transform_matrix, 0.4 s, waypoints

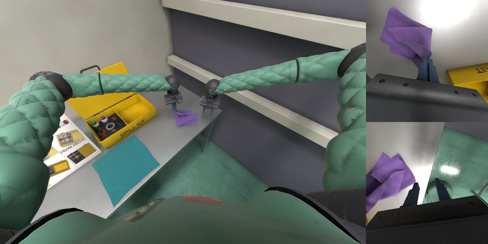R 686 -227 128, 0 0 -100, -40 -92 0, 40. L 743 -1 132, 0 0 -100, -24 97 0, 2. Base. Head -5 52. Camera 141 -10 754, 61 -5 -79, -9 -100 0
right matrix: 0.916 -0.401 -0.001 0.686 -0.401 -0.916 0.003 -0.227 -0.002 -0.002 -1.000 0.128; gripper: 0.040
left matrix: -0.970 -0.244 0.004 0.743 -0.244 0.970 -0.001 -0.001 -0.004 -0.002 -1.000 0.132; gripper: 0.002
base: 0.000 0.000 0.000
head: -0.090 0.904

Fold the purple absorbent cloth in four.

right matrix: 0.742 -0.671 0.000 0.733 -0.671 -0.742 0.003 -0.185 -0.002 -0.002 -1.000 0.118
left matrix: -0.970 0.244 -0.005 0.727 0.244 0.970 0.003 0.028 0.005 0.001 -1.000 0.122; gripper: 0.000
